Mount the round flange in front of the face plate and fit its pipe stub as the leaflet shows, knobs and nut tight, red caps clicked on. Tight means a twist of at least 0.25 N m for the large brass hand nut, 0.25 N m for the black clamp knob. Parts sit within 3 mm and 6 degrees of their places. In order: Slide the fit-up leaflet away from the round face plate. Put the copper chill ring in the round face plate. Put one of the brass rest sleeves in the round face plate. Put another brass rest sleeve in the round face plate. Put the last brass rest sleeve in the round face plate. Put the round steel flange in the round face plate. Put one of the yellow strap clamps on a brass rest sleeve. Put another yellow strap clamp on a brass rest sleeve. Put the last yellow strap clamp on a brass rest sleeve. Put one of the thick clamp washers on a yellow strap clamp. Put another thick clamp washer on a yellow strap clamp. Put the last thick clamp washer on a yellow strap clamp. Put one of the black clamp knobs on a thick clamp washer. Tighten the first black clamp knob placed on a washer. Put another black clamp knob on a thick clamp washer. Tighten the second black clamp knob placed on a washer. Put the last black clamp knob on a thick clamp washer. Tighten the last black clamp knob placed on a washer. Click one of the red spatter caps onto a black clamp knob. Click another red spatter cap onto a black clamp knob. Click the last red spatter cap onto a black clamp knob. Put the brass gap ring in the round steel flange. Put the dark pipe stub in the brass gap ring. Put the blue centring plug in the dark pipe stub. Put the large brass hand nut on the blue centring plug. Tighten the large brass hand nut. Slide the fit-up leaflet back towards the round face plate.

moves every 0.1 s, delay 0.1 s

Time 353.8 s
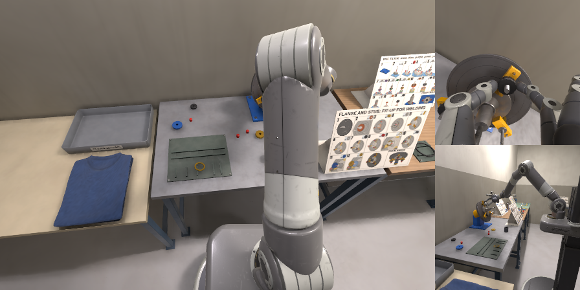C554 R578635452489542590582452532037t500467676i530625657m500528678r470624657e532552327 E500554

R500500500499504508500t500523492i500493506m500469487r500493506
R500499500499505511500t500525491i500492507m500465484r500493506
R500499499499506513500t500525491i500492506m500465484r500492506
R500498499499507514500i500492506m500465485r500492506
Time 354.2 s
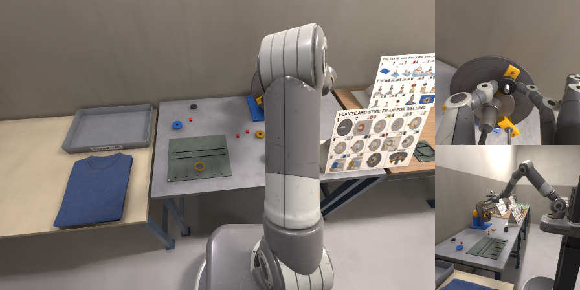C554 R578635452489542590589464528032t500470675i530618663m500526677r470618663e532551326 E500554

R500498500498507514500i500492506m500466485r500492506
R500498500499505511500i500492505r500492505
R500500499501498497500r500492505
R500500499501497493500
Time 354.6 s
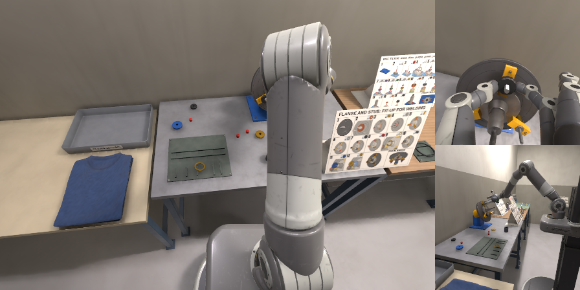C554 R578635452489542590594475523032t500470675i530606671m500525677r470606671e533551326 E500554

Ri500495503r500494504
Ri500494503
hold
R500500499500500501500i500496502r500500499
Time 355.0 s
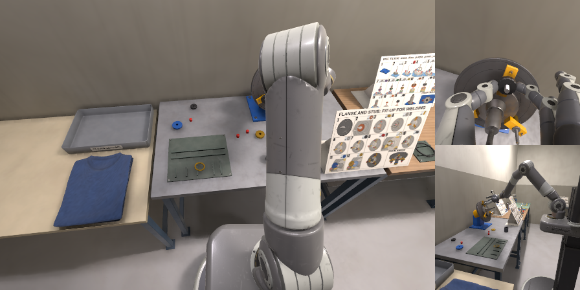C554 R578635452490542590594473523032t500470675i530600674m500525677r470601674e533551326 E500554

R500500499499502504500i500496502r500502499
R500499499499503507500r500500499
R500499499498505510500t500522492i500497501m500469487r500498501
R500499499498506513500t500524491m500466485r500498501
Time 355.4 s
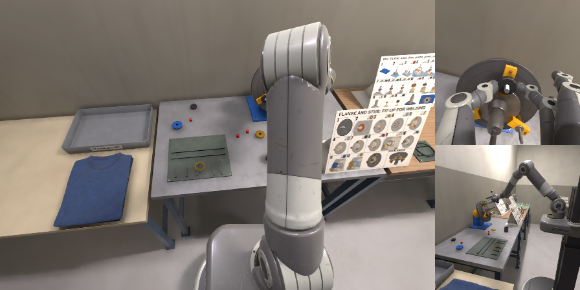C554 R578635452490542590597483519032t500470675i530596676m500525677r470600674e534550326 E500554

R500499499499506513500i500498500r500497501
R500499499499505511500
hold
R500500498500501503500r500497501
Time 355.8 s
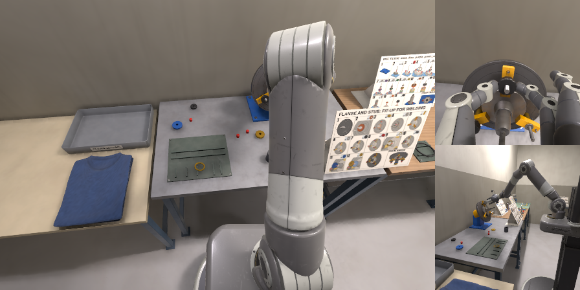C554 R578635452490542590599496513032t500470675i530594676m500526677r470597675e535550325 E500554

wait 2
Rt500516495m500476491
Rt500504499m500494499r500501500
Rt500499500m500501500
R501500499t500498500m500502500
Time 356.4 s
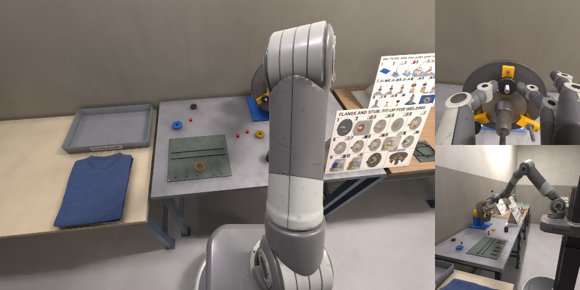C554 R578635452490542590599497513035t500469675i530594676m500527678r470596676e535550325 E500554

Rt500497500m500502500
Rt500496500i500504498m500505500r500503498
Rt500495500i500517491m500505500r500516491
Ri500520489m500504500r500519489
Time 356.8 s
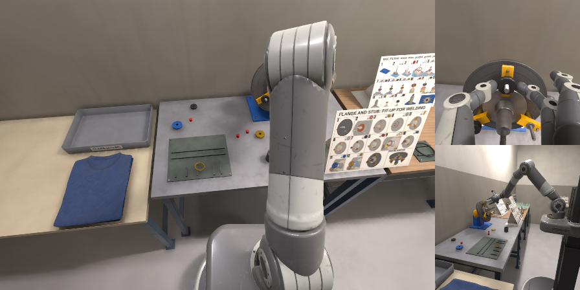C554 R578635452490542590599498512042t500465676i530596675m500531678r470598675e535550325 E500554

Rt500498500i500516490r500518488
Ri500514490m500501500r500513490
R500499498m500501500r500510492
R501496491i500507494
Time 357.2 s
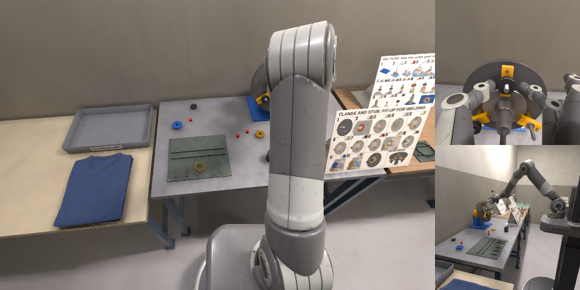C554 R578635452490542590599498512048t500463676i530619662m500534678r470620661e535550325 E500554

R502492483i500504497
R502488481i500503498r500501499
R501484482
R501476483
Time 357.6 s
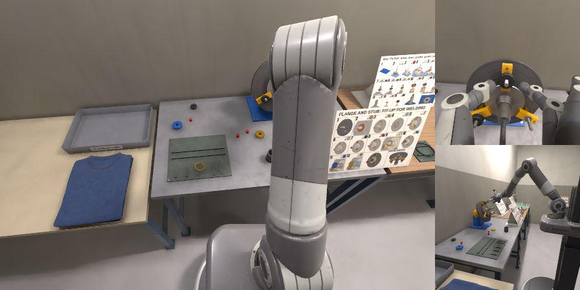C554 R579631445490542590599498512048t500463676i530625657m500534678r470624657e535544318 E500554

R502469482
R502470482
R502475485
R502484491
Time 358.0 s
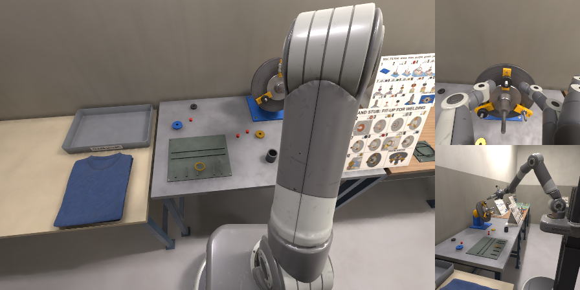C554 R579618437490542590599498512048t500463676i530625657m500534678r470624657e537536306 E500554

R501490495
R500495498
hold
hold
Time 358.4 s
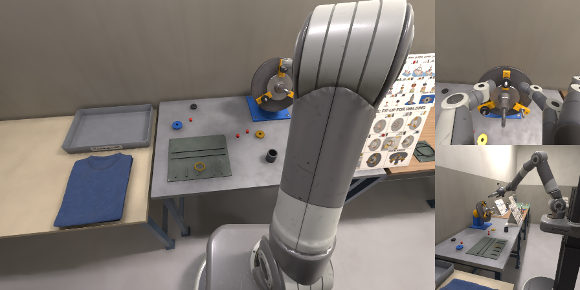C554 R580615435490542590599498512048t500463676i530625657m500534678r470624657e538535303 E500554

hold
B500500503
B500500511
B500500523
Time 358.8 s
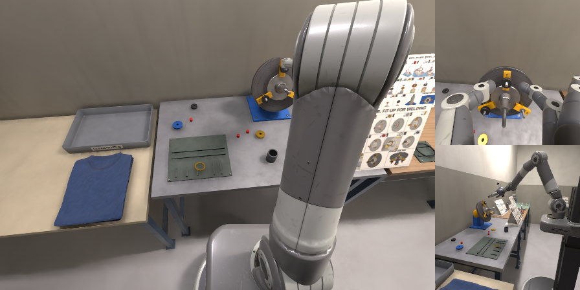C554 R580615435490542590599498512048t500463676i530625657m500534678r470624657e537535303 E500554

R498500500 B500500535
B500500545
B500500554
R499500500 B500500562
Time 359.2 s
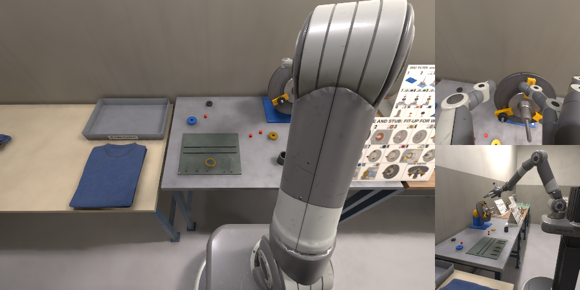C554 R579615435489542590599498512048t500463676i530625657m500534678r470624657e537535303 E500554

B500500569
B500500573
R499499500 B500500575
B500500576
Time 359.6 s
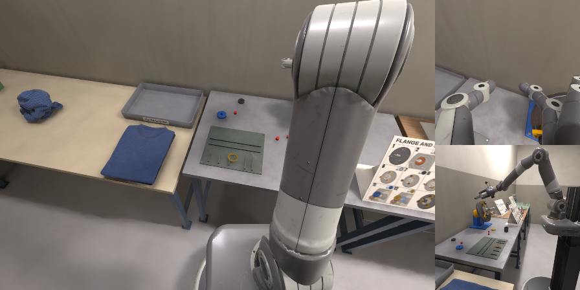C554 R579615435490542590599498512048t500463676i530625657m500534678r470624657e537535303 E500554

B500500575
R500500500 B500500572
B500500566
B500500559
